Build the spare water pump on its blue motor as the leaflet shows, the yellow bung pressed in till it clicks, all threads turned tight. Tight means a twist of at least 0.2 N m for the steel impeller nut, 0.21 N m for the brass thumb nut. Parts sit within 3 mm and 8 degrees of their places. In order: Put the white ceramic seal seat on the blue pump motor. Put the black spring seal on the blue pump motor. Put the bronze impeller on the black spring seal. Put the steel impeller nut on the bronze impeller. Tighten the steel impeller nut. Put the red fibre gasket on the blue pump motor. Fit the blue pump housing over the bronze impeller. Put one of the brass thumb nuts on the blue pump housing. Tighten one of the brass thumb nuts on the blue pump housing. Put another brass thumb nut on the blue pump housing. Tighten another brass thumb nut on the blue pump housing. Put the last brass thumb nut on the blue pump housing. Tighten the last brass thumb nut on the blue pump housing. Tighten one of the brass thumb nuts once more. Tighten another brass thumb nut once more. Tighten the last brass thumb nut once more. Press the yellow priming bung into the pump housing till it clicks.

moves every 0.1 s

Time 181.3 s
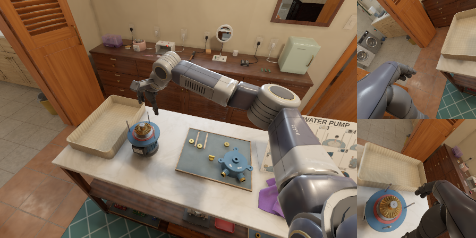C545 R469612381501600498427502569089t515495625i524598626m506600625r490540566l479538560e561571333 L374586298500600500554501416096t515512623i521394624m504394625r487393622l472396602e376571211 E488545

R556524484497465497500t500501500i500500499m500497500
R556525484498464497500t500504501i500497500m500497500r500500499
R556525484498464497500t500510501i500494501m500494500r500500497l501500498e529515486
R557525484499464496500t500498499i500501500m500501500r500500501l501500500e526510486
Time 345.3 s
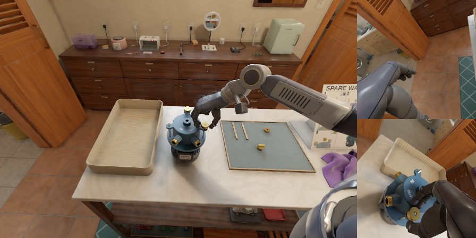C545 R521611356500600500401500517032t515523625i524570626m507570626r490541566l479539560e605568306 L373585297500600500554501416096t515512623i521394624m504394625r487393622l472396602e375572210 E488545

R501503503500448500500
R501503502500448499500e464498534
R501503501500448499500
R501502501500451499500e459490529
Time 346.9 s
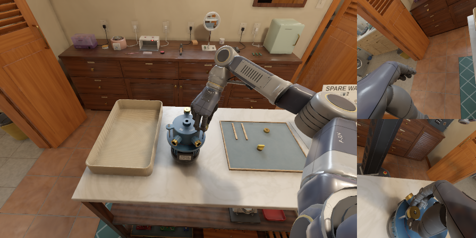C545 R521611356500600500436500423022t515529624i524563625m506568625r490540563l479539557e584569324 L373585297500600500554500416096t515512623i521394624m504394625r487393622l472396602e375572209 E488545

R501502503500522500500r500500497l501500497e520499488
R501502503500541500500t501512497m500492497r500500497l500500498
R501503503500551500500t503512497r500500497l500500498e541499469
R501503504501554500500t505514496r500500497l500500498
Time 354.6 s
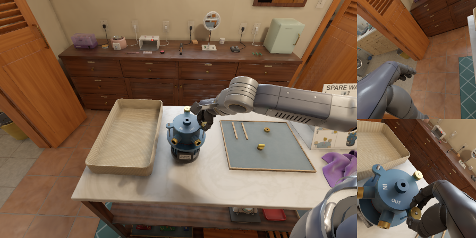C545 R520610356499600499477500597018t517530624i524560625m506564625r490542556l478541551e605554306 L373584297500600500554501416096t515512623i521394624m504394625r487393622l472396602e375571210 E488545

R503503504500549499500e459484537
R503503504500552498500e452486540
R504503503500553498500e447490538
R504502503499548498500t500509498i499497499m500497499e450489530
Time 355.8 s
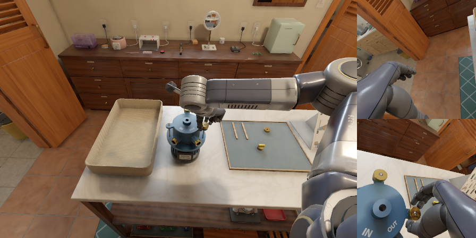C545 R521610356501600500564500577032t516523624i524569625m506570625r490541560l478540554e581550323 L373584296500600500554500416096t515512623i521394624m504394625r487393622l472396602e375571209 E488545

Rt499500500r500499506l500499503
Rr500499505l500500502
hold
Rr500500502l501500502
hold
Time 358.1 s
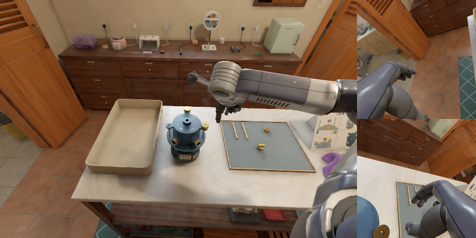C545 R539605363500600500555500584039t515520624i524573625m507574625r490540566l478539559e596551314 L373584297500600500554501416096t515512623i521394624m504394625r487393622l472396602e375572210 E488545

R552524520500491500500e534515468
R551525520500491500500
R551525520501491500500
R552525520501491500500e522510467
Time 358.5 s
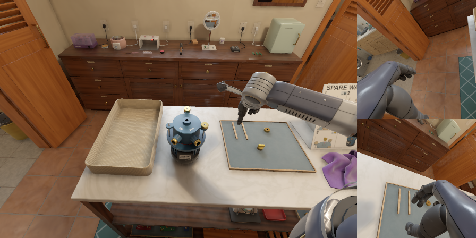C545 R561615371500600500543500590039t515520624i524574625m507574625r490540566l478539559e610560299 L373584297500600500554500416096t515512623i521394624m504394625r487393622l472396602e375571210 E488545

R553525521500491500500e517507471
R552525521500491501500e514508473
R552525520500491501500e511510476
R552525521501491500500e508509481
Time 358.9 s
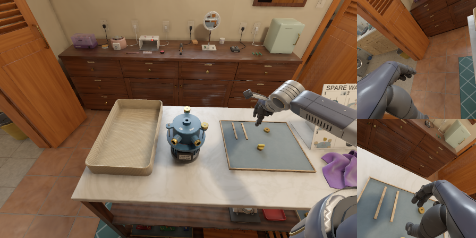C545 R584626379500600499530501596039t515520624i524574625m507574625r490540566l478539559e616567288 L373585297500600500554500416096t515512623i521394624m504394625r487393622l472396602e375572210 E488545

R552525521501491500500e505508487
R550526520500491500500e503512490
R546525519500492500500e500513497
R536525516501494501500e499512499
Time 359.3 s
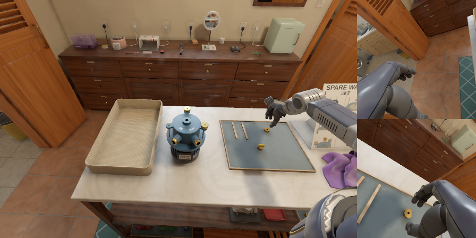C545 R605636386500600500517500598039t515520624i524574625m507574625r490540566l478539559e616574287 L373584297500600500554500416096t515512623i521394624m504394625r487393622l472396602e375572210 E488545

R525525512501495500500e499510498
R515523508500497500500e500506497
R508519505500499500500
R503512504
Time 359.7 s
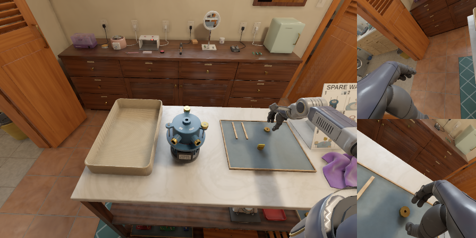C545 R610644388500600500514500599039t515520624i524574625m507574625r490540566l478539559e614579288 L372584296500600500554500416096t515512623i521394624m504394625r487393622l472396602e375571209 E488545

hold
hold
R502502502
R502504503
R501512507
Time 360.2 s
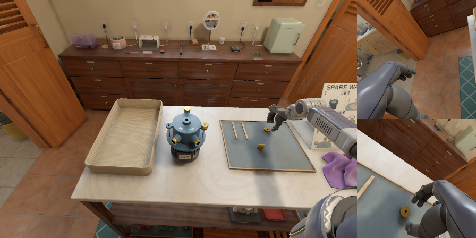C545 R610645389500600500514500599039t515520624i524574625m507574625r490540566l478539559e614580289 L373584297500600500554500416096t515512623i521394624m504394625r487393622l472396602e375571210 E488545

R500521511
R500523510500499500500
R501520507
R502515504
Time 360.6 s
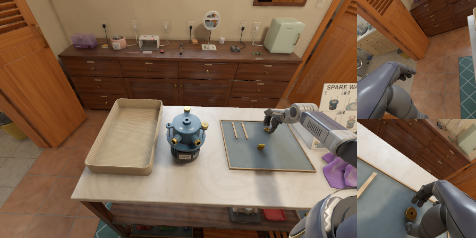C545 R609653391500600500513500599039t515520624i524574625m507574625r490540566l478539559e611585292 L373584297500600500554500416096t515512623i521394624m504394625r487393622l472396602e375571210 E488545

R502511503
R502507502
hold
R502503503
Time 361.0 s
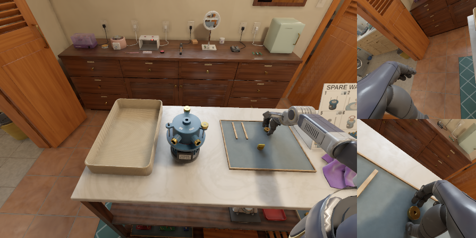C545 R609655391500600500513500599039t515520624i524574625m507574625r490540566l478539559e610586292 L373584296500600500554500416096t515512623i521394624m504394625r487393622l472396602e375571210 E488545

Rt500504500i500496500m500496500
Rt500505500i500495500m500495500
Ri500495500m500495500
Rt500504500i500495500m500495500
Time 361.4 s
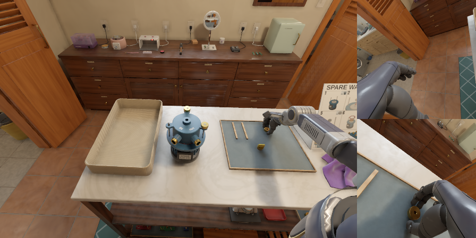C545 R609655391500600500513500599030t515523624i524568625m507569625r490540566l478539559e610586292 L373584297500600500554500416096t515512623i521394624m504394625r487393622l472396602e375571210 E488545

Rt500504500i500495500m500495500
Rt500504500i500495500m500495500
Rt500504500i500495500m500495500
Rt500505500i500495500m500495500
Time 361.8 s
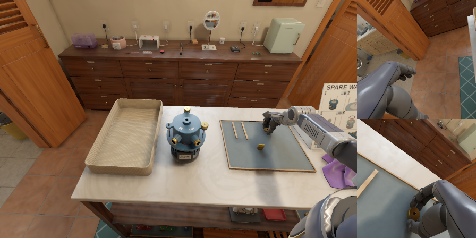C545 R609655391500600500513500599023t515525625i524562626m507563626r490540566l478539559e610586293 L373584297500600500554500416096t515512623i521394624m504394625r487393622l472396602e375571210 E488545

Rt500501500i500495500m499500500
Rt501505499i499499499m500498499
Rt501510498i499498499m500496498r500500498l500500498
Rt501514496i499496498m500494497r500500497l501500497
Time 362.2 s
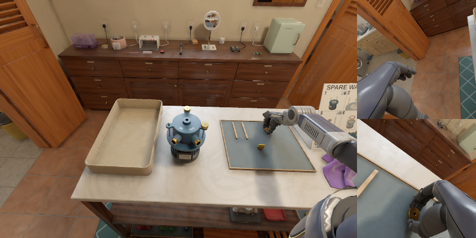C545 R609655391500600500513500599021t515526625i524562625m507563625r490540565l478539558e610586293 L373584297500600500554500416096t515512623i521394624m504394625r487393622l472396602e375571210 E488545

R502503503t501513497r500500497
R502499503t501513497i499494498m499493498r500500497l501501498
R502493503r500500497l501500498
R502485503m500493498r500500497l500500498e510481491
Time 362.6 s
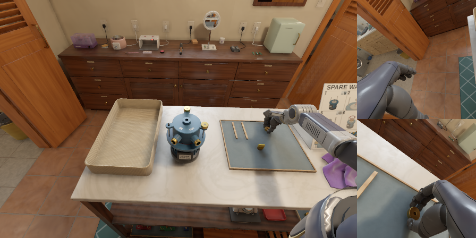C545 R609653391500600500513500599020t515527624i524561625m506563626r490540561l479540555e610585292 L373584297500600500554500416096t515512623i521394624m504394625r487393622l472396602e375571209 E488545

R502478503
R502478502r500501497l500500498
R502482502
R502490503t500512497r500501498l500501498
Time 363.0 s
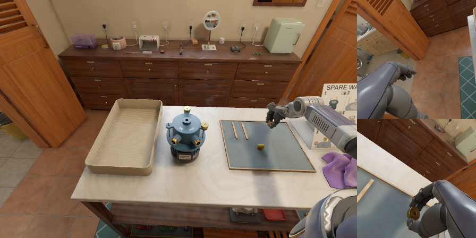C545 R609644391500600500513500599020t515527624i524561625m507563626r490541558l479540553e613580291 L372584296500600500554500416096t515512623i521394624m504394625r487393622l472396602e375572210 E488545

hold
Rr499501498l500501499
hold
hold
Rr500502499l500501499
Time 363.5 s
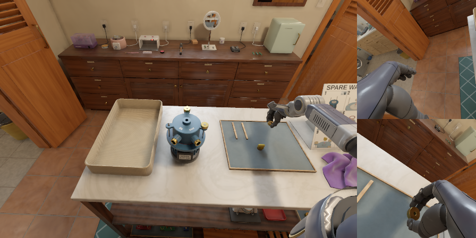C545 R609643391500600500513500599020t515527624i524561625m507563626r490542556l478541552e613580291 L373584297500600500554500416096t515512623i521394624m504394625r487393622l472396602e375572209 E488545

R495499501500496500500
R484494498500489500500
R470487494500480501500e508491488
R456482490499472501500e508489487
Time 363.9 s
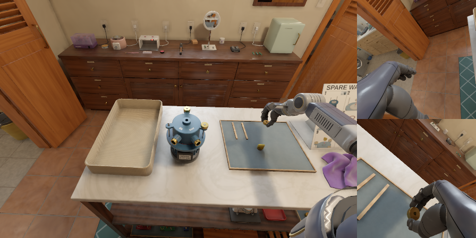C545 R599639388500600500491500600020t515527624i524561625m507563626r490543555l478542551e614579289 L372584296500600500554500416096t515512623i521394624m504394625r487393622l472396602e375572209 E488545

R448478488499467500500e506491490
R445477487500464500500e503493497
R443476488500463501500e500492503
R443476488499463501500e497492509
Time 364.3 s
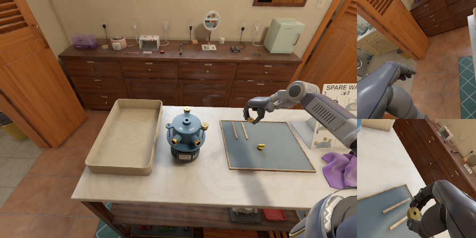C545 R574628382500600500441500581020t515527624i524561625m507563626r490543555l478542551e614578290 L373584297500600500554500416096t515512623i521394624m504394625r487393622l472396602e375572210 E488545

R443476487499463501500e494491516
R442476487500462501500e491489520
R442475487500462501500e486487527
R443475487499463500500e482487529
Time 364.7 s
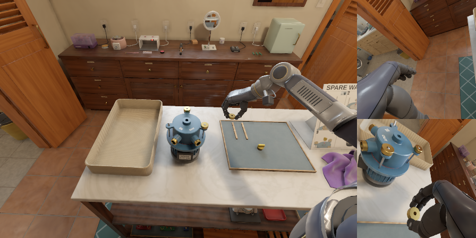C545 R549616375500600500407500536020t515527624i524561625m507563626r490543555l478542551e609575300 L373584297500600500554500416096t515512623i521394624m504394625r487393622l472396602e375571210 E488545

R442476487499463500500e475485535
R442476487499464501500e471483535
R443476487499464501500e465483535
R444476487500464500500e459480535
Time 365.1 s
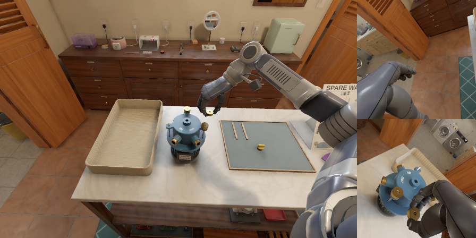C545 R523605368500600500402500481020t515527624i524561625m507563626r490543555l478542551e595571315 L373585296500600500554500416096t515512623i521394624m504394625r487393622l472396602e375572209 E488545

R443476487500463500500e450479535
R443476487499463500500e442479533
R445478488499466501500e438479526
R451484489500469500500e440481518
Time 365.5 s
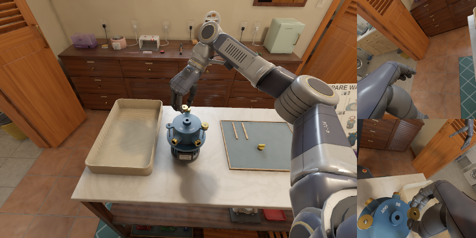C545 R499594362499600500425499433020t515527624i524561625m507563626r490543555l478542551e571562329 L373584296500600500554500416096t515512623i521394624m504394625r487393622l472396602e375571209 E488545

R461494491500474500500e446486512
R472505494500481500500
R484516498500489500500
R493520501
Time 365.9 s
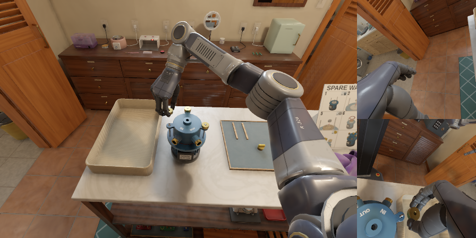C545 R488597359500600500444500417020t515527624i524561625m507563626r490543555l478542551e554561333 L373584296500600500554500416096t515512623i521394624m504394625r487393622l472396602e376571210 E488545

R498517502
R500509502500500500500
hold
hold
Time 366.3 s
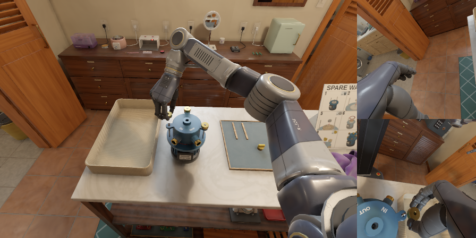C545 R487600358500600500444500417020t515527624i524561625m507563626r490543555l478542551e553563333 L373584296500600500554500416096t515512623i521394624m504394625r487393622l472396602e375571209 E488545

hold
hold
hold
R501501503
R500501503
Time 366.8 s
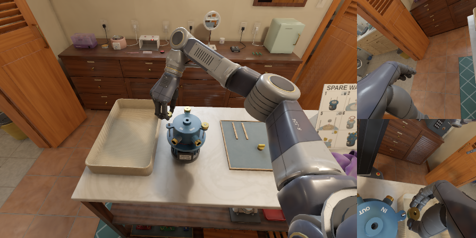C545 R487600359500600500444500417020t515527624i524561625m507563626r490543555l478542551e553563333 L373584296500600500554500416096t515512623i521394624m504394625r487393622l472396602e375571209 E488545

hold
hold
hold
R502508499
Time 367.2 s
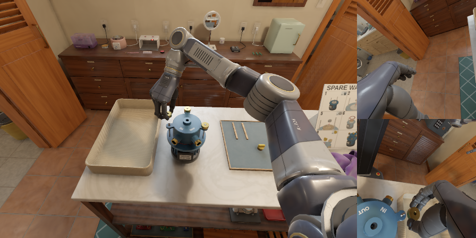C545 R487600358500600500444500417020t515527624i524561625m507563626r490543555l478542551e553563333 L373584296500600500554500416096t515512623i521394624m504394625r487393622l472396602e375572209 E488545

R503514497i499495499m499492497
R503515498
R502512500
R501510501
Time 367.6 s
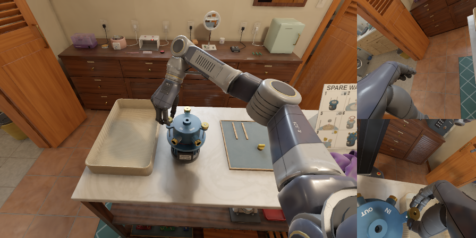C545 R488606357500600500444500417020t515527624i524561626m506563626r490543555l478542551e555566332 L373584296500600500554500416096t515512623i521394624m504394625r487393622l472396602e375571209 E488545

R500508502
R500508502
R500508502
R501507502
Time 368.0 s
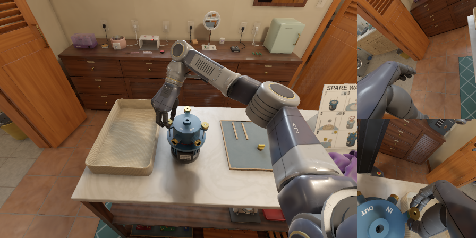C545 R488609357500600500444500417020t515527624i524561626m506563626r490543555l478542551e556568332 L373584296500600500554500416096t515512623i521394624m504394625r487393622l472396602e375571209 E488545

R501507502
hold
hold
hold
R500502502500503500500e501494501
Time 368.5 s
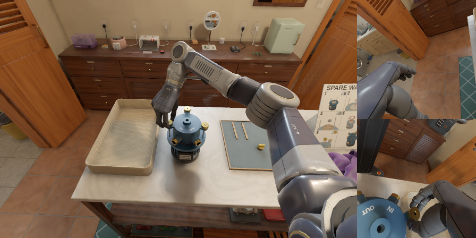C545 R488609357500600500444500417020t515527624i524561626m506562626r490543555l478542551e556569332 L373584296500600500554501416096t515512623i521394624m504394625r487393622l472396602e375572210 E488545

R500502503500521500500e522496497
R500502503500541500500
R501502502500550500500
R501502502500552501500e546497485
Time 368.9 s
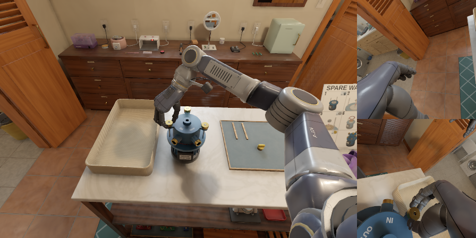C545 R487609357501600500411501455020t514527624i524561626m506562626r490543555l478542551e571571329 L373585296500600500554500416096t515512623i521394624m504394625r487393622l472396602e375572210 E488545

R501502503500551501500
R501502503500550501500e530472488
R501502502500545501500e520459490
R501502502500540501500
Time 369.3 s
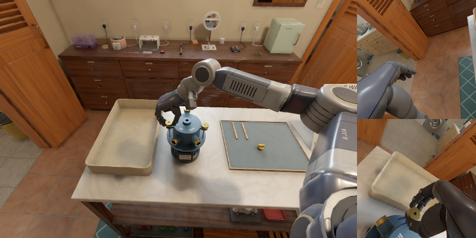C545 R487609357500600500404500527020t514527624i524561626m506562626r490543555l478542551e585562323 L373584297500600500554500416096t515512623i521394624m504394625r487393622l472396602e375572210 E488545

R501502502499537500500
R501502502499537500500
R501502502500537500500e483474505
R501502502500539500500
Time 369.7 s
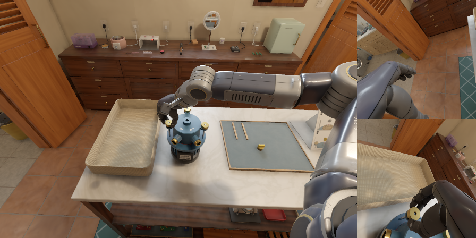C545 R487609357499600500432500574020t513527624i524561626m506562626r490543555l478542551e584550322 L373584297500600500554500416096t515512623i521394624m504394625r487393622l472396602e375572210 E488545

R501502502500543499500
R501503502500547499500
R501502502500550499500e446485515
R501502502499552499500
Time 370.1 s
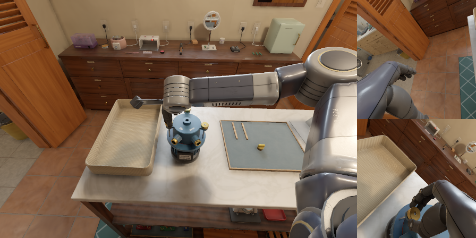C545 R487609358499600500495500600020t513528624i524561626m506563626r490543555l478542551e569545327 L373584296500600500554501416096t515512623i521394624m504394625r487393622l472396602e375572210 E488545

R501502502499553499500e440496511
R501502501500547499500t502508499i499496499m500495498
R500502500500528499500t501502500i500499500m500498500
R500502500499510499500t500499500i500501500m500501500
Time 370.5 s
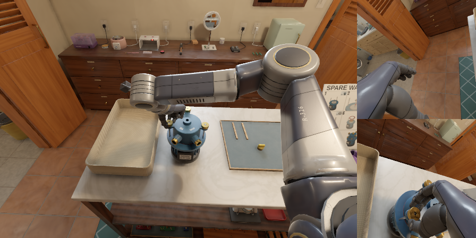C545 R488609358499600501555500584021t512527625i524561626m506563626r490543555l478542551e553546331 L373585297500600500554500416096t515512623i521394624m504394625r487393622l472396602e375571210 E488545

Rt501498500i500502500m500502500
Rt501497500i500504500m500503500
Rt500496500i500505500m500505500
Rt501498499i499508499m500506499r500499502l500499501
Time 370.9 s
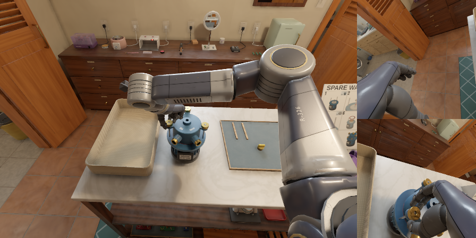C545 R487609357500600500556500583028t513524625i524566626m506567626r490543555l478542551e551547331 L373584296500600500554500416096t515512623i521394624m504394625r487393622l472396602e375571210 E488545

R501502501t501500500i499505500m500503499r500498506l501498505
Rt502501500m501501500r500498504l500498504
Rr500498506l501499505
Rt501500500i500499500r500499505l501499504
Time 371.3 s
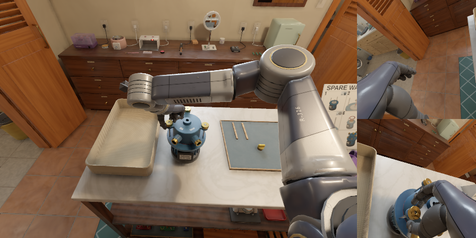C545 R488610357500600500556500583032t515524624i523571626m506570626r490541561l478540556e551547331 L373584297500600500554500416096t515512623i521394624m504394625r487393622l472396602e375571210 E488545

Rl501499504
Rr500500502l500500502
Rr500500501l500500501
Rr500500501
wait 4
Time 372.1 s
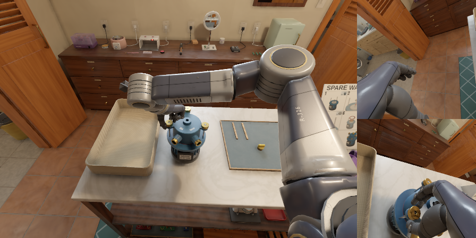C545 R488610357500600500556500583032t515524624i524570626m507570626r490540566l479539560e551547331 L373584297500600500554500416096t515512623i521394624m504394625r487393622l472396602e375571210 E488545

R502502502500478500500e512491497
R502503502500456500500
R503502501500449501500e542491490
R502502501500448501500
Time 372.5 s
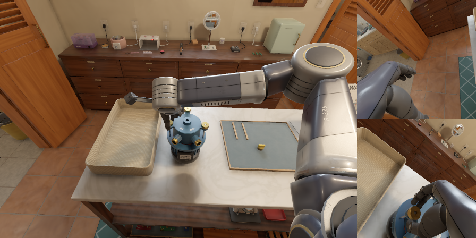C545 R488610357500600500498500600032t515524624i524570626m507570626r490540566l479539560e565545328 L373584297500600500554501416096t515512623i521394624m504394625r487393622l472396602e375571210 E488545

R501502501500449500500e540504488
R500502502500450501500e534503487
R500501502500455501500e527501488
R501501502500460501500
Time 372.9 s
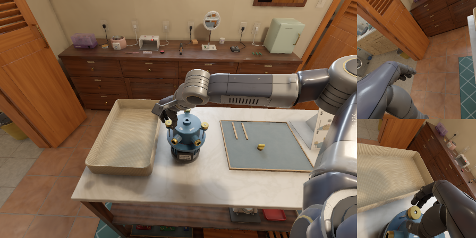C545 R488610357501600500433500575032t515524624i524570626m507570626r490540566l479539560e582548323 L373584297500600500554500416096t515512623i521394624m504394625r487393622l472396602e375571210 E488545

R501501502500462501500
R501501503500463501500
R502502503500463500500e497518504
R501502502500461500500
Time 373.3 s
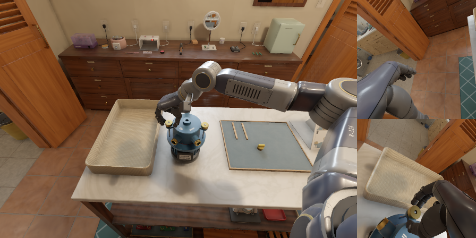C545 R488610357500600500404500527032t515524624i524570626m507570626r490540566l479539560e586560322 L373585297500600500554501416096t515512623i521394624m504394625r487393622l472396602e375572210 E488545

R500501502500457500500e480519512
R501502502500453500500
R501502502500450500500e461507517
R501502502500449500500
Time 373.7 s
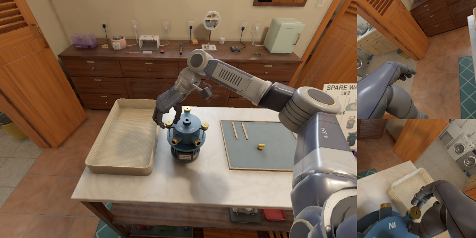C545 R488610357500600500410500457032t515524624i524570626m507570626r490540566l479539560e575569327 L373584296500600500554500416096t515512623i521394624m504394625r487393622l472396602e375572209 E488545

R501501502500448500500e445491517
R501502502500453500500
R500501503501472500500
R501501503501491499500
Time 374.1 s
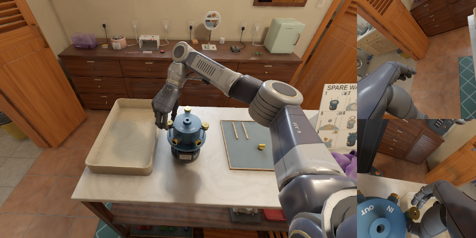C545 R488609357499600500445499417032t515524624i524570626m507570626r490540566l479539560e557567332 L373584296500600500554500416096t515512623i521394624m504394625r487393622l472396602e376571209 E488545

hold
R502502502t500505500i500494500m500494500
hold
Ri500494499m500494499
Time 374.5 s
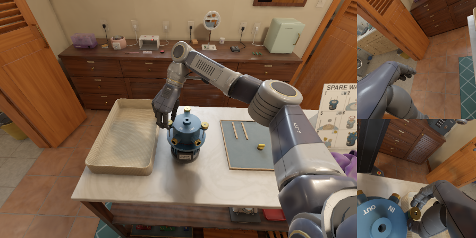C545 R488609357500600500445500417024t515527624i524565626m507566626r490540566l479539560e556567332 L373584296500600500554501416096t515512623i521394624m504394625r487393622l472396602e375571209 E488545

Rt500499500i500494500m500498500
Rt500501500i500499500m500498499
Rt500506498i500498499m500497498r500500499l500500499
Rt501511497i499497498m499495498r500500497l501500497
Rt501509498i499497499m499496499
